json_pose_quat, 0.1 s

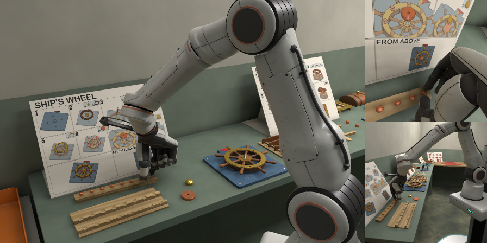R 573 -222 19, -1 14 -99, 10 -99 -14, 5, tips 24 48 154, 25 86 156, 9 62 105, -14 57 94, -30 56 84. Base. Camera 81 583 603, 39 -84 -38, -91 -42 -1
{"arm": {"position": [0.573, -0.222, 0.019], "rotation": [0.069, -0.996, -0.048, -0.001], "gripper": 0.005, "thumb": [0.024, 0.048, 0.154], "index": [0.025, 0.086, 0.156], "middle": [0.009, 0.062, 0.105], "ring": [-0.014, 0.057, 0.094], "little": [-0.030, 0.056, 0.084]}, "base": [0.000, 0.000, 0.000]}

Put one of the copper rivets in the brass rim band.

{"arm": {"position": [0.573, -0.222, 0.014], "index": [0.025, 0.085, 0.156], "middle": [0.009, 0.062, 0.106]}}
